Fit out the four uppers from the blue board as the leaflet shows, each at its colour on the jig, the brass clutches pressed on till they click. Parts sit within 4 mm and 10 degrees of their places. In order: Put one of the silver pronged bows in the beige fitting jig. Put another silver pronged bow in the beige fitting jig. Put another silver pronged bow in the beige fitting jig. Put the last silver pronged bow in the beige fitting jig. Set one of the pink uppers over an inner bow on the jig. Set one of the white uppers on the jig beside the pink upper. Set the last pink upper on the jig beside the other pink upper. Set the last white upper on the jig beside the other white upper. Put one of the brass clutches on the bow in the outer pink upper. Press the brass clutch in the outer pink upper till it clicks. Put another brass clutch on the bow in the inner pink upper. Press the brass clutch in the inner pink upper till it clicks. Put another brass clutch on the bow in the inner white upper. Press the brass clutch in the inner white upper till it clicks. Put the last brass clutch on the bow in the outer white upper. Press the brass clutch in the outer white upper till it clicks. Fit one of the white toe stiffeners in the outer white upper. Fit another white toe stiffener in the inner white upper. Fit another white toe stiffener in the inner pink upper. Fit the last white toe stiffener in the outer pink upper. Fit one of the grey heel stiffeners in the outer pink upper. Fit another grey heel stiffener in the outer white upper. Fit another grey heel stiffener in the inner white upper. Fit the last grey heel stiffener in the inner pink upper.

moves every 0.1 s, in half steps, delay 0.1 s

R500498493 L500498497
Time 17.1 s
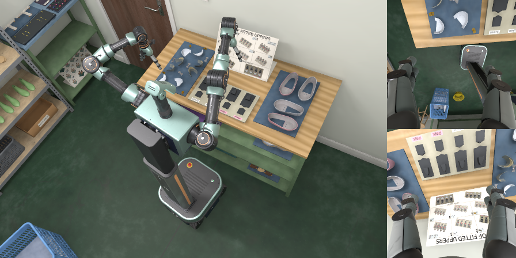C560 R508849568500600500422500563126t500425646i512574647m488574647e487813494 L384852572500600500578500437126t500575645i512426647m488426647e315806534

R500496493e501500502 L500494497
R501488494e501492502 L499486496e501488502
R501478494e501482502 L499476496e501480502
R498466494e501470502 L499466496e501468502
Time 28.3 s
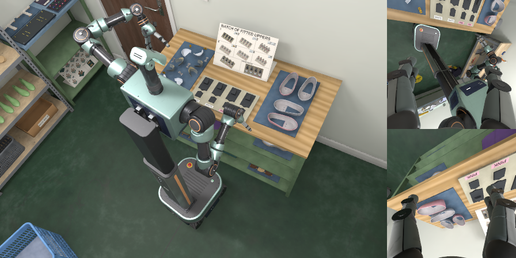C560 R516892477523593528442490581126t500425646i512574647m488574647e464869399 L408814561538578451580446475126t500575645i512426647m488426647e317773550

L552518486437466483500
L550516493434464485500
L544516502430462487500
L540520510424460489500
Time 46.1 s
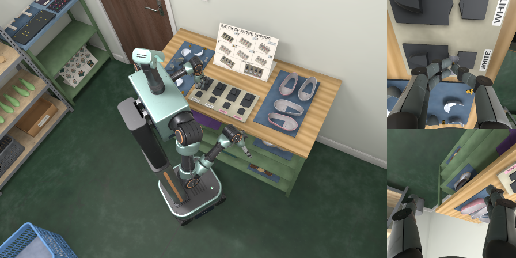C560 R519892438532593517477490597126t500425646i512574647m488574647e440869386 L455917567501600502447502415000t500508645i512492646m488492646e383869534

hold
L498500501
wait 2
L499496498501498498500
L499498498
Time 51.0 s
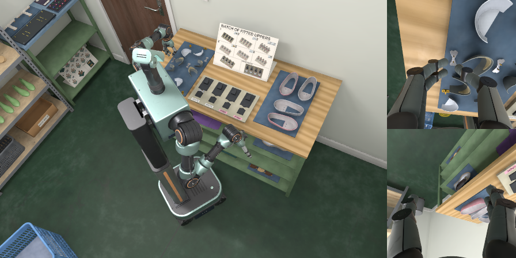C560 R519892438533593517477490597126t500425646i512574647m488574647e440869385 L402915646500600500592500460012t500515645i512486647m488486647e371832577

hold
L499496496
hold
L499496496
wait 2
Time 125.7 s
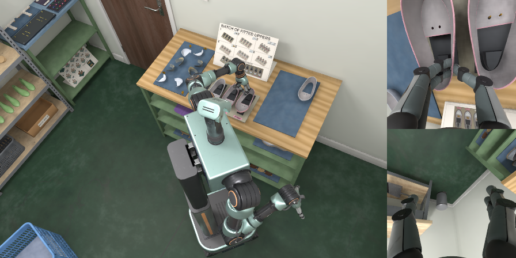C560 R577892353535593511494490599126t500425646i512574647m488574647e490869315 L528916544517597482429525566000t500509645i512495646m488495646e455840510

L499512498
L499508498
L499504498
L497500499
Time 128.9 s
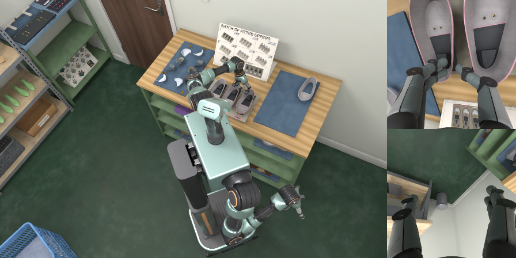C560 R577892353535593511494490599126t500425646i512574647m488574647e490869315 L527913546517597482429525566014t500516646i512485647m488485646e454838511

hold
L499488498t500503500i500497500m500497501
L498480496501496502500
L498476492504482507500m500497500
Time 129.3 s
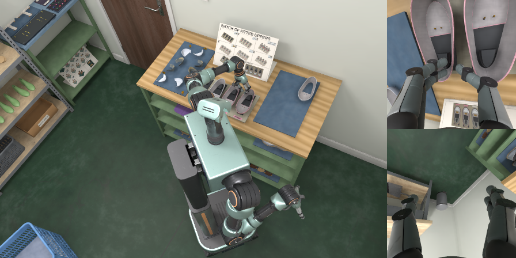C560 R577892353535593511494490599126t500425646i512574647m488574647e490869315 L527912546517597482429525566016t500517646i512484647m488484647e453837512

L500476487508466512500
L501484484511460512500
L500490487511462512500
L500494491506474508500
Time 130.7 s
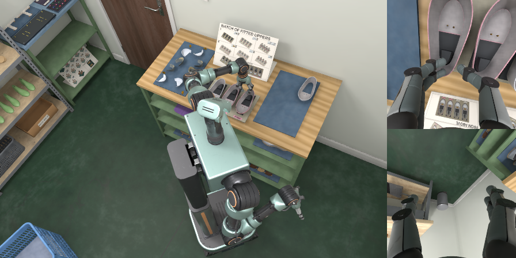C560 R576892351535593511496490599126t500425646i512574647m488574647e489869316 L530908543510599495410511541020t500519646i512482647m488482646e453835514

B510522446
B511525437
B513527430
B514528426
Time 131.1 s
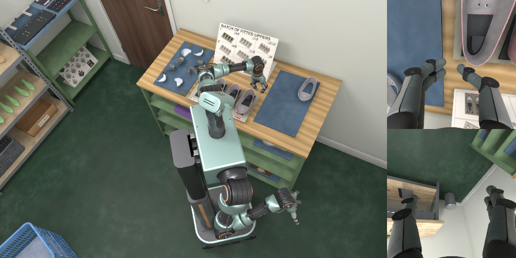C560 R571892346536593505512490599126t500425646i512574647m488574647e480869323 L555908542509599493417511555020t500519646i512482647m488482646e474835524

B515530422
B515530422
B515530423
B513528427
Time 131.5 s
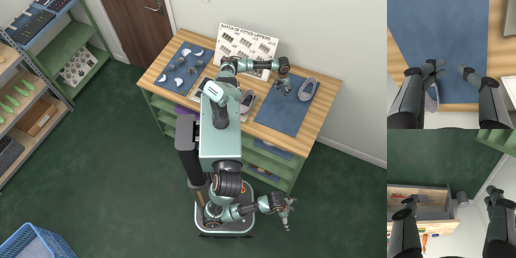C560 R562892338537593497534490594126t500425646i512574647m488574647e468869337 L591908533507599492431511572020t500519646i512482647m488482646e508835534

B512526431
B511523439
B509520449
B507516460
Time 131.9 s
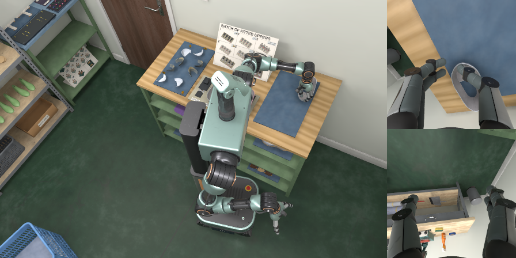C560 R553892333535593489552490585126t500425646i512574647m488574647e460869350 L620908518505599490447511584020t500519646i512482647m488482646e539835535

B505510474
B503505486
hold
hold
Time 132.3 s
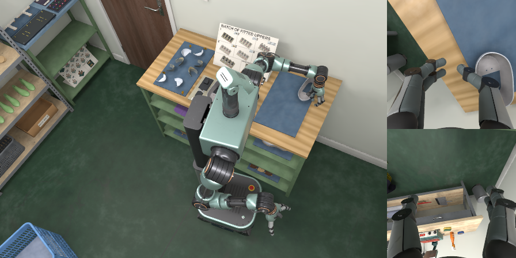C560 R549892331534593486559490580126t500425646i512574647m488574647e458869356 L632908510504599490455511588020t500519646i512482647m488482646e553835534

hold
hold
hold
hold
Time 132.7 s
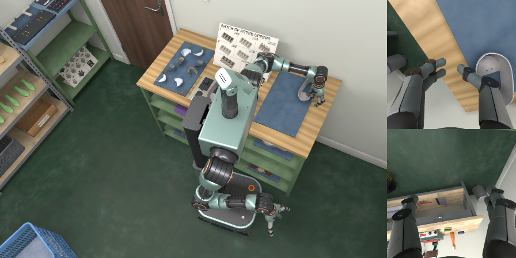C560 R549892331534593486559490580126t500425646i512574647m488574647e458869357 L631908510504599490455511588020t500519646i512482647m488482646e553835534

hold
hold
L496496500
L496496509500498500500
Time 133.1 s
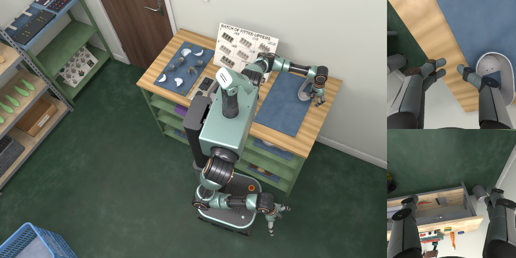C560 R549892331534593486559490580126t500425646i512574647m488574647e458869357 L631908510504599490455511588020t500519646i512482647m488482646e553835534

L497498521500496500500
L497498542499492497500
L494500563497488497500
L494500589497482497500
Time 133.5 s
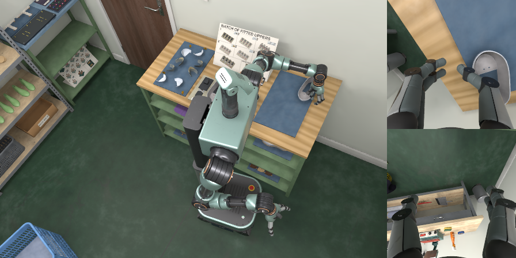C560 R549892331534593486559490580126t500425646i512574647m488574647e458869357 L631908514505599490452512587020t500519646i512482647m488482646e552832537

L492500602495480496500
L494498613496478494500
L494498613496478494500
L494498607495478496500
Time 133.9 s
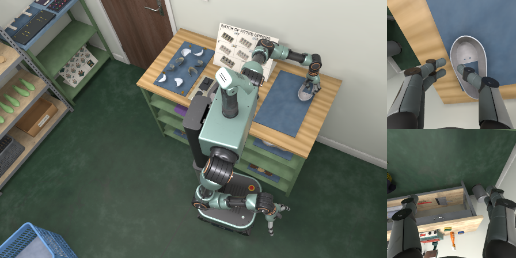C560 R549892331534593486559490580126t500425646i512574647m488574647e458869357 L630909535510599488441516579020t500519646i512482647m488482646e552819543

L495500590497482497500
L495504572497486497500
L495506557497490497500
L495506537498492499500
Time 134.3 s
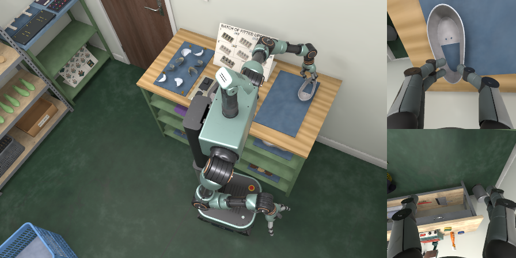C560 R549892331534593486559490580126t500425646i512574647m488574647e458869356 L630909555514598486431520570020t500519646i512482647m488482646e552818543

L496506518
L497504507
hold
hold
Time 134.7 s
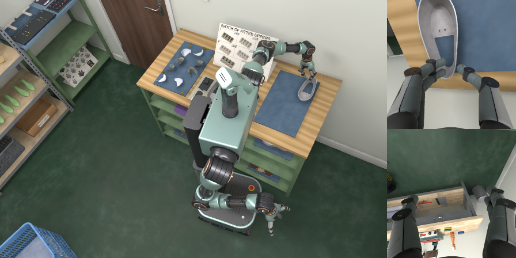C560 R549892331534593486559490580126t500425646i512574647m488574647e458869356 L630911561515598485429521567020t500519646i512482647m488482646e553822541

hold
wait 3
L497494497
hold
L498496499
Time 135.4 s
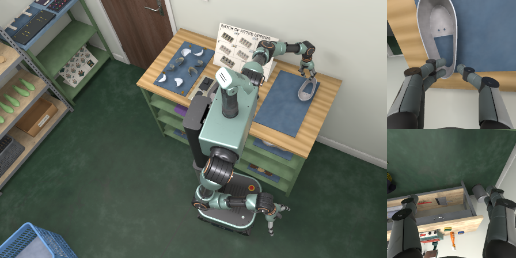C560 R549892331534593486559490580126t500425646i512574647m488574647e458869356 L630911560515598486429521567020t500519646i512482647m488482646e553821542

hold
hold
L495504502
L493512506501498498500
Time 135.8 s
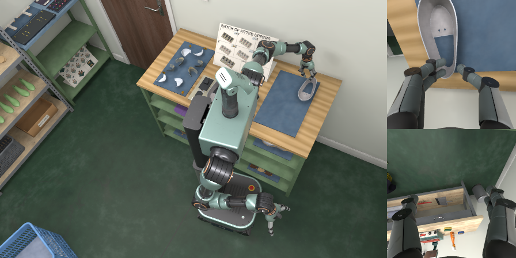C560 R549892331534593486559490580126t500425646i512574647m488574647e458869356 L630911561515598486429521567020t500519646i512482647m488482646e553821542

L493526506
L497536503
L499538497
L502530495
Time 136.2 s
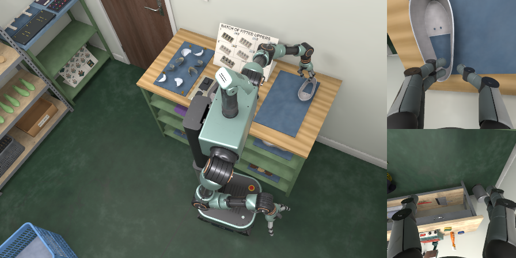C560 R549892331534593486559490580126t500425646i512574647m488574647e458869356 L629916562516598486428521567020t500519646i512482647m488482646e554827539

L502520495
L500514496
hold
L498500499500500500500
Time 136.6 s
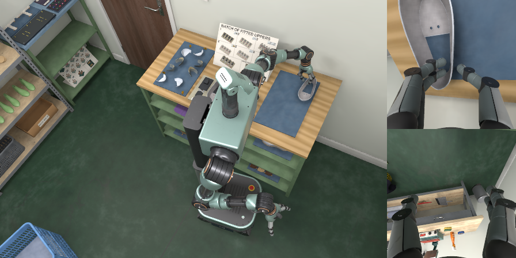C560 R549892331534593486559490580126t500425646i512574647m488574647e458869356 L630922561516598486428521567020t500519646i512482647m488482646e556832535

hold
Lt500494500i500506500m500505500
hold
Lt500494500
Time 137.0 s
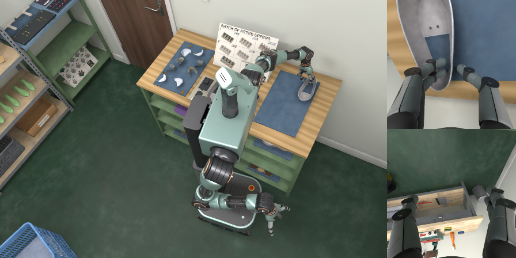C560 R549892331534593486559490580126t500425646i512574647m488574647e458869356 L630922561515598486428521567018t500518646i512483647m488483646e557832534

Lt500494500i500506500m500505500
Lt500494500i500506500m500505500
Lt500494500i500506500m500505500
Lt500495500i500506500m500505500
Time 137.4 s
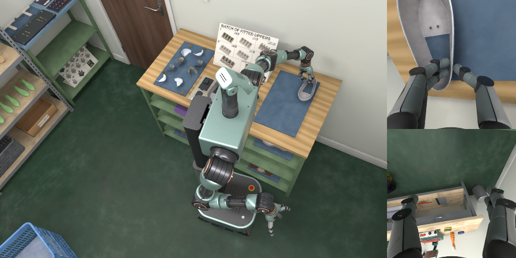C560 R549892331534593486559490580126t500425646i512574647m488574647e458869356 L630922561515598486428521567004t500510646i512490647m488489647e557832534

Lt500499499i500502499m500505500
Lt500498499i500503499m500501500
Lt500490495i500508496m500506497
Lt500482491i500513494m500511494
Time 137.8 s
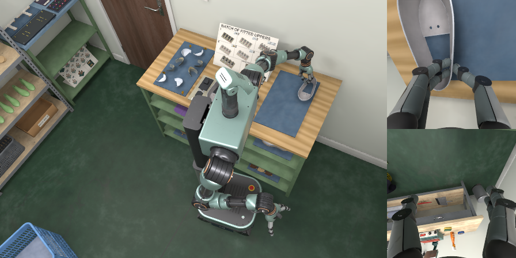C560 R549892331534593486559490580126t500425646i512574647m488574647e458869356 L630922561515598486428521567000t500509646i512492647m488492647e557832534

Lt500477487i500517491m500515492
Lt500479488
hold
hold
L496486498t500480489
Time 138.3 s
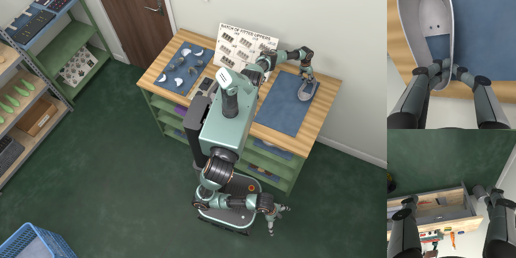C560 R549892331534593486559490580126t500425646i512574647m488574647e458869356 L630922561515598486428521567000t500506645i512493647m488493646e557832534

L497476497
L497470481
L494470458500502500500
L492470429500504500500
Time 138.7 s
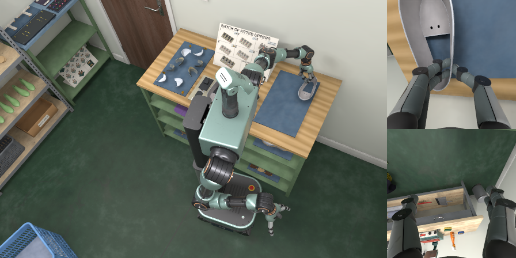C560 R549892331534593486559490580126t500425646i512574647m488574647e458869356 L630919560516598486428521567000t500506645i512493647m488493646e555829537

L492472405500506500500
L491472387497506501500
L491470376497506501500
L492472374497506501500
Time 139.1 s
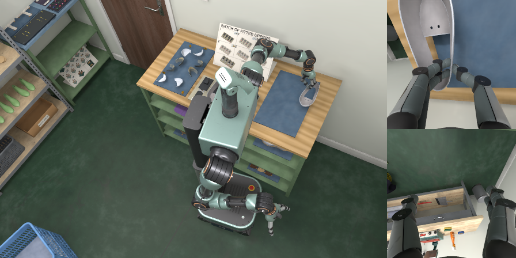C560 R549892331534593486559490580126t500425646i512574647m488574647e458869356 L629913541515598486431520569000t500506645i512493647m488493646e550818544

L491474376500506500500
L490474378500506500500
L490474380498506499500
L491474376498506499500
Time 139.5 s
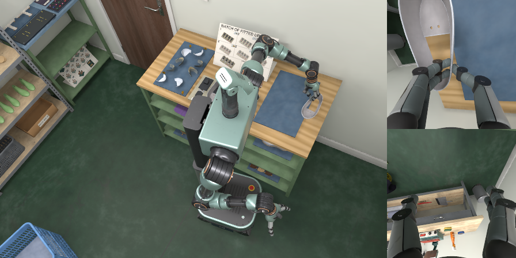C560 R549892331534593486559490580126t500425646i512574647m488574647e458869357 L627908515514598486434520572000t500506645i512493647m488493646e551816545

L490478378498506499500
L491480387498506499500
L492482398500506500500
L493484416500506500500
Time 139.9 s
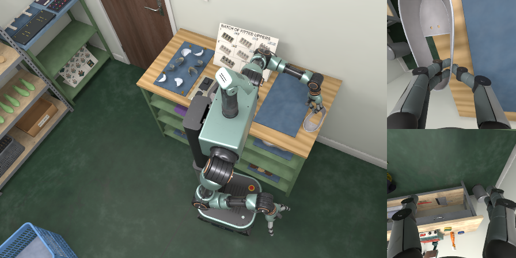C560 R549892331534593486559490580126t500425646i512574647m488574647e458869357 L626904490513598484437521575000t500506645i512493647m488493646e548835536

L492488433
L493492456
L494494473
L497496488
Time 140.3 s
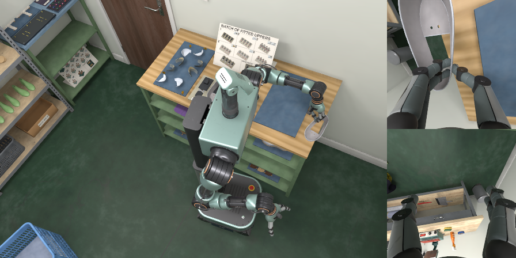C560 R549892331534593486559490580126t500425646i512574647m488574647e458869357 L625901475513598484439521576000t500506645i512493647m488493646e548849525

hold
hold
hold
hold
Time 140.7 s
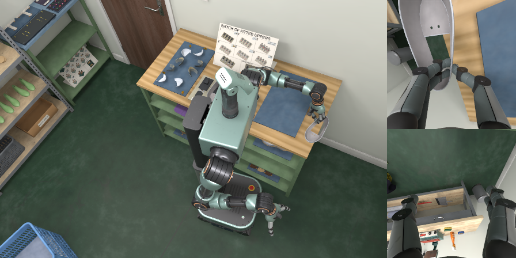C560 R549892331534593486559490580126t500425646i512574647m488574647e458869357 L625901474513598484439521576000t500506645i512493647m488493646e548850523

L497498501
L497500501
hold
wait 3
B498500500
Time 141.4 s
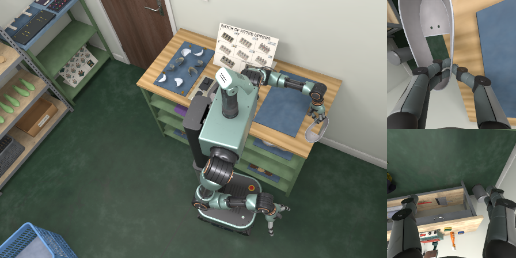C560 R549892331534593486559490580126t500425646i512574647m488574647e458869357 L625902474513598484439521576000t500506645i512493647m488493646e548850523

B491502501
B480504503
B468506505
B458508506
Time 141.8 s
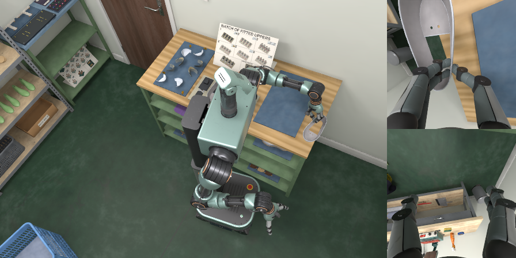C560 R546893333534593487558490581126t500425646i512574647m488574647e455869359 L621902477513598484439520576000t500506645i512493647m488493646e545850526

L489494506 B450510506
B443511507
B439511508
B434512509
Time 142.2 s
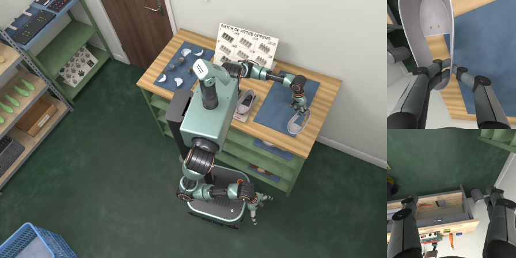C560 R528892347535593487557490582126t500425646i512574647m488574647e438869369 L600901492513598484437521575000t500506645i512493647m488493646e525849538

B433513509
B432513510
Li500516492m500516492 B435512510
B437512509
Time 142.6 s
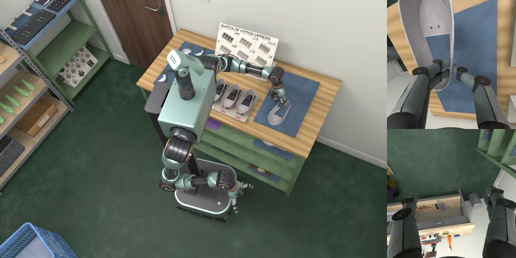C560 R505892364535593488554490583126t500425646i512574647m488574647e416869382 L573901510514598484435521573000t500506645i512493647m488493646e498850553

B441511508
B448510507
B455509506
B466507504
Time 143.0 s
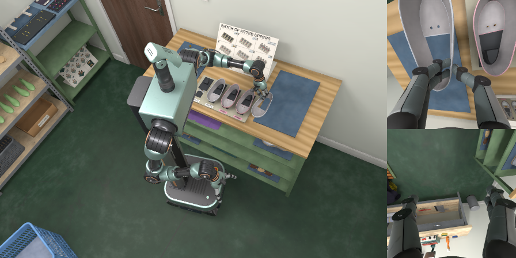C560 R485892377535593489553490585126t500425646i512574647m488574647e395869394 L550901525514598484433521572000t500506645i512493647m488493646e473850567

B474505504
B485503502
B494501501
B493502501
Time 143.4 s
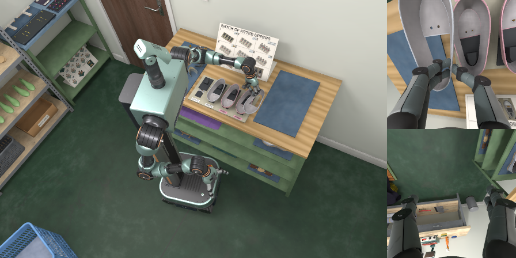C560 R477892382536593489552490585126t500425646i512574647m488574647e386869399 L541901531515598484433521571000t500506645i512493647m488493646e461850573

B484504502
B472508504
B461511505
L484492509499502497500 B452513506
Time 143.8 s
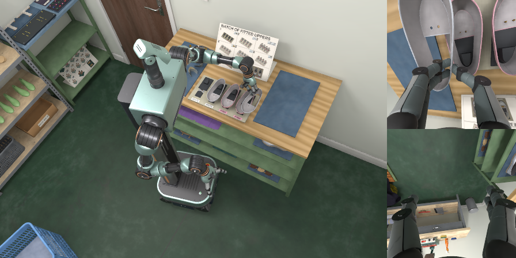C560 R473893386535593490551490585126t500425646i512574647m488574647e380869403 L535902535514598485432520571000t500506645i512493647m488493646e455850577

B444515507
L497498501 B440516508
B436518509
B435518509
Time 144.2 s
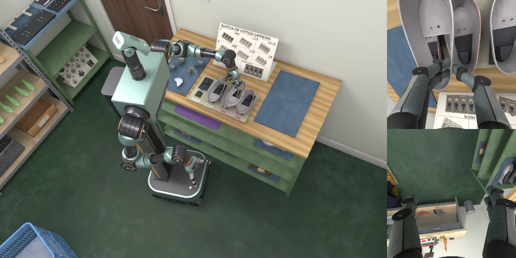C560 R452892401536593490549490586126t500425646i512574647m488574647e361869414 L511901552515598485431521570000t500506645i512493647m488493646e433850590

B435518509
B436518509
B437517509
B441516508
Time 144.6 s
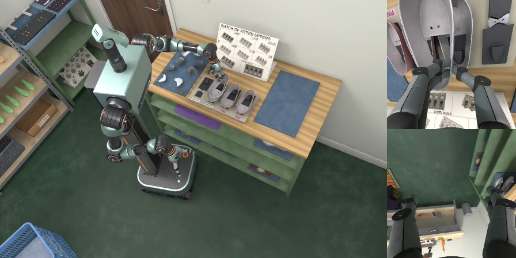C560 R429892417536593491547490588126t500425646i512574647m488574647e339869428 L484901570515598486429521568000t500506645i512493647m488493646e405850606

B448514507
B455513506
B463510505
B473507504
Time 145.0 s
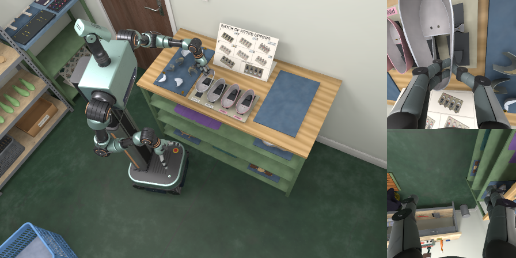C560 R411892429536593492545490589126t500425646i512574647m488574647e320869439 L463901583516598486428521566000t500506645i512493647m488493646e382850618

B484504502
B494502501
hold
hold
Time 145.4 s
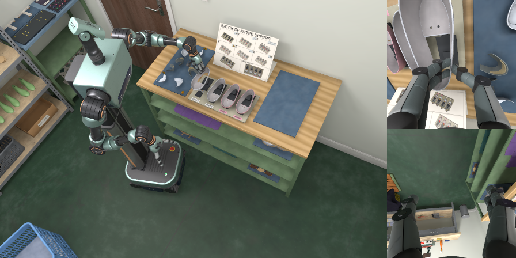C560 R406892433536593492545490589126t500425646i512574647m488574647e313869442 L457901586516598486428521566000t500506645i512493647m488493646e374850622

hold
hold
hold
L494506501
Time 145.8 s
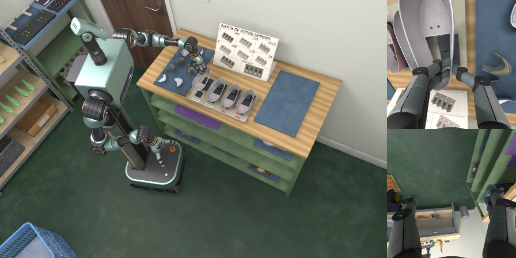C560 R407892432536593492545490589126t500425646i512574647m488574647e313869442 L458902586516598486428521566000t500506645i512493647m488493646e374850622

L496518502
L498532503
L498538506
L498532503
